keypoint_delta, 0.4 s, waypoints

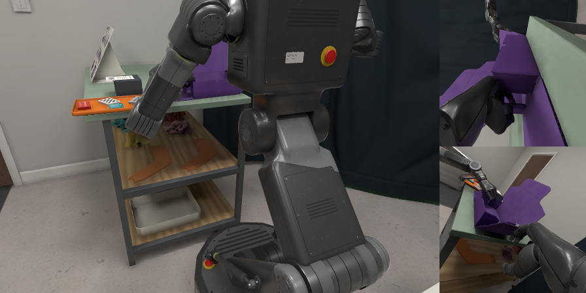R 207 247 1324, -42 91 4, -90 -42 9, 54, tips 15 12 125, 24 81 125, 7 81 126, -10 40 66, -21 39 59. L -150 294 1207, -13 61 78, -84 34 -41, 0, tips 8 -38 107, 19 -50 108, 7 -46 61, -10 -43 56, -22 -42 51. Base. Camera 1148, 1 44 90, 100 -2 0

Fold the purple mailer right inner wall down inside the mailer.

R442469485490501494486490468t500500500i500500500m500500500r500500500l500500500 L500509503498505495506502499t512480486i504514488m500501503r500500500l501501500 B500500500
